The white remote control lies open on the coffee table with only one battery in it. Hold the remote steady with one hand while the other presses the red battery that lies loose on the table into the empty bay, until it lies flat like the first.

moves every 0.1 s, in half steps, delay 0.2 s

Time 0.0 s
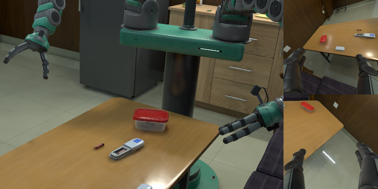C521 R403605571485561422412456482126t500425646i512574647m488574647e411511662 L566607468413549499519534592126t500575645i512426647m488426647e625539522

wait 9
Lt500499500i500501500m500501500
R507502498501502498500t500506500i500494500m500494500 L496502507501498496500t500494500i500506500m500506500
R514506496503504497500t500512500i500489500m500489500 L490504518502494491500t500488500i500512500m500512500
R526510491507506492500i500489500m500489500 L481508531502488486500t500488500i500512500m500512500
R537514488511510491500t500510499i500489499m500489499 L473508543503484479500t500490500i500511500m500511500
R550520483513516488500t500507500i500489500m500489500 L467512553504482474500t500493500i500511500m500511500e460418542
R558524482515518486500t500506500i500489500m500489500 L464512559503482473500t500495500i500511500m500511500
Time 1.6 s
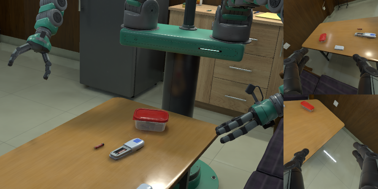C521 R406606571485563424410459484111t500435646i512564647m488564647e412509657 L563608471416554496516532593111t500565646i512437647m488437647e623531524

R561528482516518485500t500505500i500488500m500488500 L461514559504480474500t500495500i500511500m500511500
R563528483516520485500t500506500i500489499m500489499 L464516562505476473500t500494500i500511500m500511500
R564528482515522486500t500507499i500489494m500489494 L462516565506476476500t500493500i500510500m500510500
R564530482515522486500t500508500i500488489m500488489 L460516566504474477500t500492500i500504500m500504500
R564532482513520485500t500509499i500494493m500494493 L459522571503472479500t500491500i500504500m500504500
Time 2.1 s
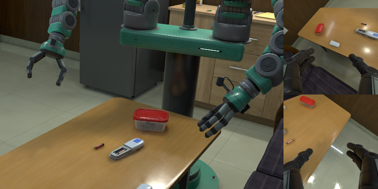C521 R423613566483576437403474496083t500445646i512546646m488546646e429501629 L553613488434573481502527596083t500554646i512454647m488454647e611511539

R564532482513520485500t500509496i500496493m500496493 L456522574503472481500t500491500
R564532482512522486500t500509492i500497495m500497495 L456524574505472486500t500495499i500508499m500508499
R561530482512520486500t500508492 L456524574503472487500t500502500i500501500m500501500
R560532483512520486500t500505493 L458528575504470490500t500498500e489540549
R561534482512522486500t500504494 L453532581504470493500t500498500e483550544
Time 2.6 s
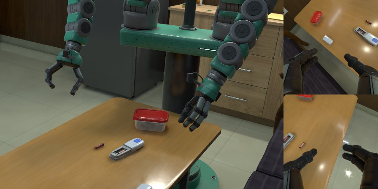C521 R440622561482585450402487513058t500459640i512535635m488535635e446502610 L542619508452582468481525595065t500543646i512461646m488461646e605511552

R563536480509524487500 L454532577502468494500e473552537
R560538481509524487500t500501502i500498499m500498499 L451534580504470498500e459548528
R560542483510522485500t500498503i500501500m500501500 L455536575503470503500e449542519
R560544483509522484500t500501499i500501500m500501500 L454538577503470505500e440540514
R556546482508524485500 L454542574505470510500e436540513
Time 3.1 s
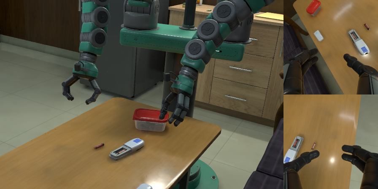C521 R456632557485591462405497532052t500464635i512533633m488533633e462508594 L530627529465584459457524587065t500542646i512459647m488459647e598525562

R551548481506524487500 L454546574506472511500e433542513
R547552486508522485500 L457550566508474512500e436546513
R540554488506520487500 L457552564508476515500e440548514
R528546487505518488500 L465552549507480517500e448546510
R518542492504516490500 L471550536508484515500e457542507
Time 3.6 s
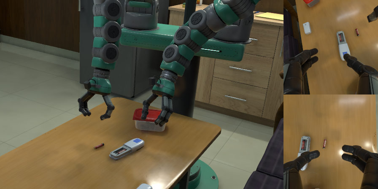C521 R470646553490596472415506552051t500465633i512534633m488534633e473518582 L518639548467583455434514574065t500542646i512459647m488459647e581537566

R511534496502512491500 L477542520508486512500e466530505
R508526494501508493500 L484534512505490510500e470522503
R505516494501506496500 L492524509502494507500e477514501
R503510497 L495514506502496504500e483506498
hold
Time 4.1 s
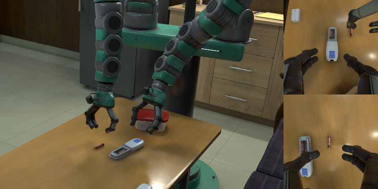C521 R475655551495597476422511562051t500465633i512534633m488534633e474526578 L512651555463581454424502565065t500542646i512459647m488459647e572545567

R500502500
L498500499
hold
Rt500501498i500498498m500498498 Lt500498500i500502500m500502500
R497506497504502498500t500507497i500493498m500493498 L500504497t500497500
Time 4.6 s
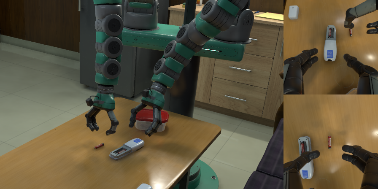C521 R475656550495597476423511563051t500465633i512534633m488534633e474526578 L511652555463581454423500564065t500542646i512459647m488459647e571545567

R497512495507502498500t500511497i500488498m500488498 L497510495t500499500i500501500m500501500e484500497
R497512492510502498500t500510498i500489499m500489499 L495514493t500497500i500502500m500502500e477500496
R497512492510500498500t500507499i500494499m500494499 L495514493t500492499i500506499m500506499e479500497
R499512492510500498500t500505500i500494500m500494500 L497512495t500499500i500501500m500501500e483502498
R498510487508502497500t500501499i500499499m500499499 L497512495e483502498
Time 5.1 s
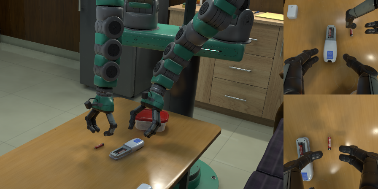C521 R474658549495598482424508564031t500475629i512523631m488523631e481528573 L510654554462581455423500564061t500539646i512461647m488461647e567546567

R498512490510502495500t500497500i500499500m500499500 L497512495i500498500m500498500e483502498
R501516493511500496500t500502500i500498500m500498500 L495514493e482504500
R502522491515500495500t500500499i500497499m500497499 L495518493e479506500
R499526492517502493500t500501500i500499500m500499500 L495520493e476508500
R495524493512502495500t500501500i500499500m500499500 L497520495e476508500
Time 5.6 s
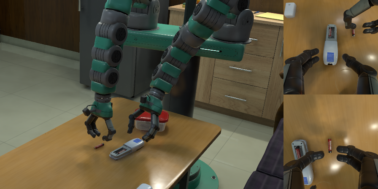C521 R474662548497600491424504565027t500476629i512521631m488521631e488533572 L509657553463581455423500564059t500539646i512462647m488462647e563546566

R495520493505500497500t500504499i500497499m500497499 L498518496e479508500
R497518495t500502500i500500501m500500501 L498516499e479508500
R498516496i500501500m500501500 L497516500e480508501
R500514497i500501501m500501501 L499514502e489508501
R498510499t500500501 L502510501e496506502
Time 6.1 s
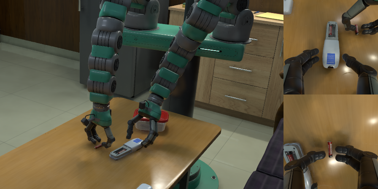C521 R475668546500600500425500566020t500480629i512518630m488518630e482541571 L508662551462581454423500564059t500539646i512462646m488462646e556549567

Le499504502
hold
hold
Rt500504500i500496500m500496500 Lt500496500i500504500m500504500
Rt500505500i500495500m500495500 Lt500495500i500505500m500505500
Lt500495500
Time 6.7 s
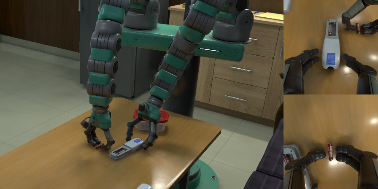C521 R474670546500600500425500566021t500480629i512518630m488518630e481542571 L508664551463581454423501564059t500539646i512462646m488462646e555550567

Rt500504500i500495500m500495500 L499502502502500501500t500495500i500505500m500505500
Ri500495500m500495500 Lt500495500i500505500m500505500
Rt500503500i500495500m500495500 Lt500495500i500505500
Rt500503500i500495500m500495500 Lt500495500i500505500
Rt500499500i500500499m500500499 Lt500495500i500505500m500505500
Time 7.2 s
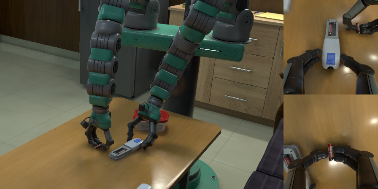C521 R474670546500600500425500566008t500486629i512511630m488511630e481542571 L508664551463581454423500564047t500532646i512469647m488465646e556550567

Rt500502498i500498499m500498499 Lt500500499i500499500
Rt500505496i500496497m500496497 Lt500501500i500499500m500505500
Rt500507496i500495497m500495497 Lm500505500
Rt500507496i500494497m500494497 Li500501500
Rt500507497 Lm500505500
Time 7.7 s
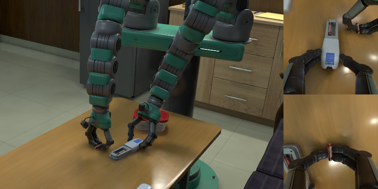C521 R474670546500600500425500566006t500487628i512510630m488510630e481542571 L508664551463581454423500564045t500531646i512469647m488468646e556550567

Rt500506497
Lm500505500
Lt500495499i500503500m500503500
Lt500490498i500507499m500506499
Lt500485496i500511498m500510498
Lm500511497
Lt500487496i500512497m500512497
hold
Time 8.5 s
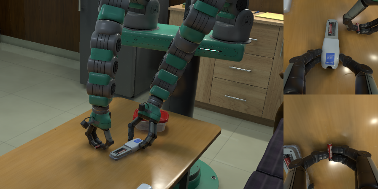C521 R474670546500600500425500566004t500488628i512509630m488509630e481542571 L508664551463581454423500564040t500528645i512471647m488470646e556550567

Lm500512498
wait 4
R500494500
R500486500
R501476498498500499500
R504466498496500499500
R514452496495500496500
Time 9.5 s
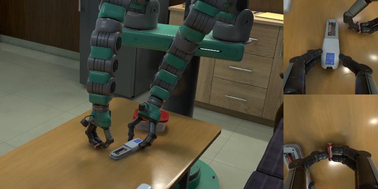C521 R474668546500600500425500566004t500488628i512509630m488509630e482541571 L508664551463581454423500564040t500528645i512471647m488470646e556550567

R526440491497500492500
R546444482506498487500
R561456473517498483500
R563476473527498481500
R554494475530498481500
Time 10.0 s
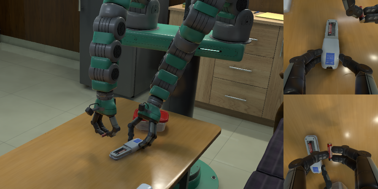C521 R484654542509600501425506565004t500488628i512509630m488509630e487529571 L508664551463581454423500564040t500528645i512472646m488470646e556550567

R538508481529498483500
R525514484523500486500
R514516491518500489500
R507514495511500494500
hold
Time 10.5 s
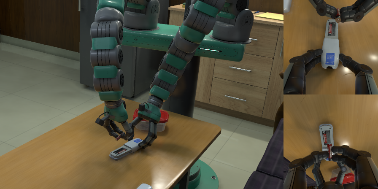C521 R495655538521595524424500565004t500488628i512509630m488509630e479540563 L508664551463581454423500564040t500528645i512472646m488470646e556550567

hold
R500502503501500498500
hold
hold
R502510501
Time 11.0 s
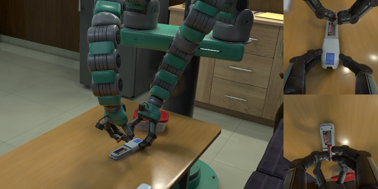C521 R495655538522594526424500565004t500488628i512509630m488509630e478542562 L508664551463581454423500564040t500528645i512472646m488470646e556550567

R502520501
R502528501
R500530500
R498526499
R498518496
